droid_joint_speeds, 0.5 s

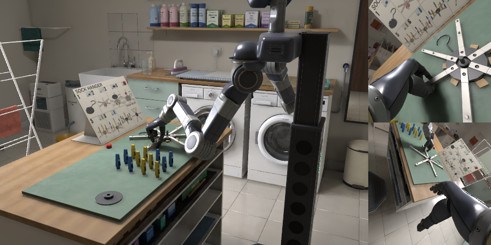R joints 106 43 -50 111 86 -116 -53, 270 -402 172, 0 0 -100, 71 71 0, 96, tips 15 -12 123, 21 106 124, 4 106 125, -13 107 122, -28 104 102. L joints 21 34 -61 90 4 -78 43, 538 69 31, 1 2 -100, -100 -2 -1, 5, tips 15 -32 124, 16 -59 125, 7 -45 63, -10 -43 56, -22 -42 50. Torso joints 614. Base. Camera -248 1390 603, 42 -86 -30, -90 -43 -1

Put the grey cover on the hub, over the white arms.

[0.00, 0.00, 0.00, 0.00, 0.00, 0.00, 0.00, 0.00, 0.000, 0.000, 0.000, 0.000, 0.000, 0.000, 0.000, 0.000, 0.000, 0.000, 0.000, 0.000, 0.000, 0.000, 0.000, 0.26, 0.08, 0.11, 0.36, 0.23, -0.29, -0.31, 0.71, -0.001, 0.033, 0.000, -0.002, -0.035, 0.000, 0.000, 0.003, 0.010, 0.000, 0.006, 0.010, 0.000, 0.003, 0.009, 0.000, 0.000, 0.000, 0.000]
